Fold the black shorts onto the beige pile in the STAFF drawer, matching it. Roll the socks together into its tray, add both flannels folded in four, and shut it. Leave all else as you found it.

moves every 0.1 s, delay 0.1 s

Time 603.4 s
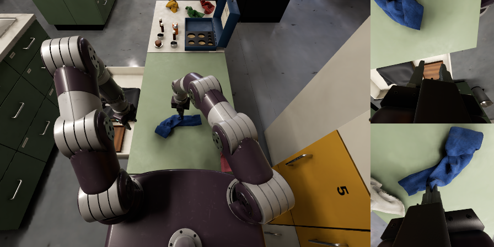C560 R492703382500600500401500510005e513600334 L430684353500600500458500409040e436561326 E500560

hold
hold
hold
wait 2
R502499498500499500500
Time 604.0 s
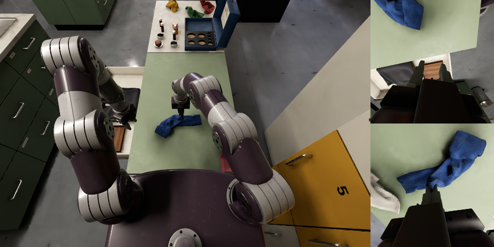C560 R492703382500600500400500502005e513600334 L430684353500600500458500409040e436561326 E500560

hold
hold
hold
R501498499501508500500
R502498499501516501500
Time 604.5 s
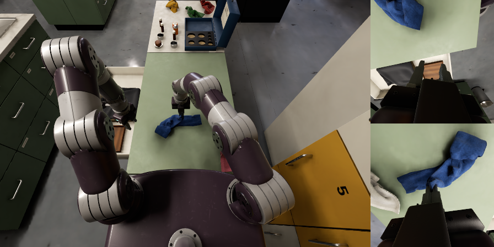C560 R492703382500600500400500501005e513599334 L430684353500600500458500409040e436561326 E500560

R502499499500518501500
R502499499499518500500
R502498499500518500500
R502498499500518500500
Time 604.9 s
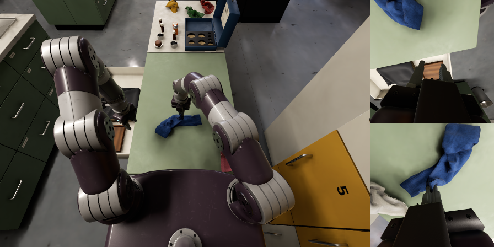C560 R493703382500600500404500527005e514599334 L430684353500600500458500409040e436561326 E500560

R502498498500519500500
R502499498500519500500
R502499499500518500500
R502498499500518500500
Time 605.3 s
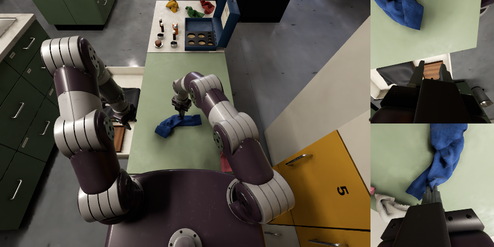C560 R493703382500600500415500553005e514599334 L430684353500600500458500409040e436561326 E500560

R502498499500519500500
R502498499500519500500
R502498499500518500500
R502498499500518500500
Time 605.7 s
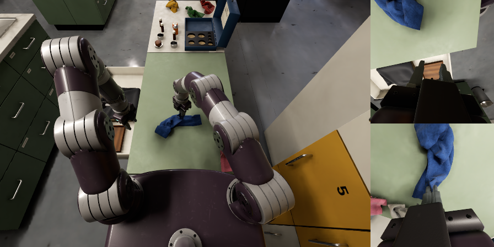C560 R494702382500600500434500575004e514598334 L430684353500600500458500409040e436561326 E500560

R502498499501518500500
R502498499501518501500
R502499499500518501500
R502499499500519500500
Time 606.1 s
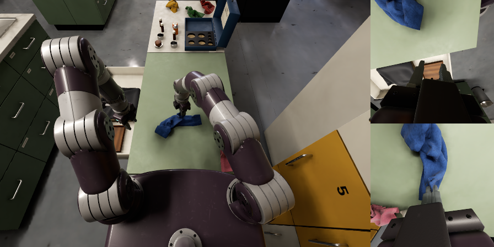C560 R494702382500600501457500590004e515597334 L430684353500600500458500409040e436561326 E500560

R501499499500519500500
R501498499500518500500
R502498499500518500500
R503499498500518500500
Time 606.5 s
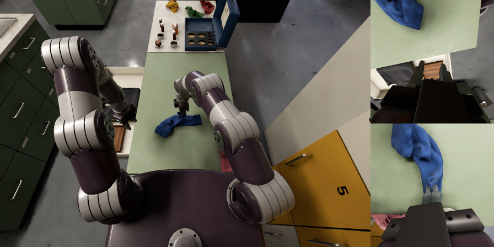C560 R495702382500600500485500599004e515597334 L430684353500600500458500409040e436561326 E500560

R503499498500518500500
R503499499500518500500
R503499500500518501500
R503499500500518501500
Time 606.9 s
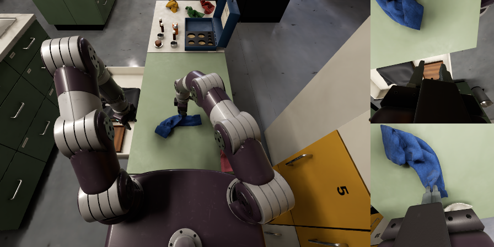C560 R495702382500600500513500599004e515597334 L430684353500600500458500409040e436561326 E500560

R503499499500518500500
R503499499500518500500
R503499499500518500500
R503499499500518500500
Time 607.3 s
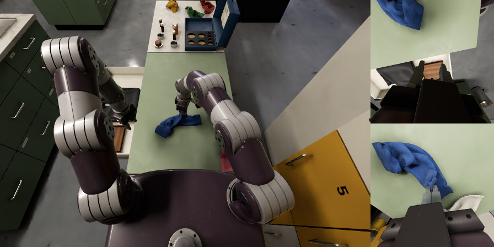C560 R496702382500600500540500592004e516597334 L430684353500600500458500409040e436561326 E500560

R503499499500518500500
R503499499500518500500
R502499499500518500500
R502499500501518501500
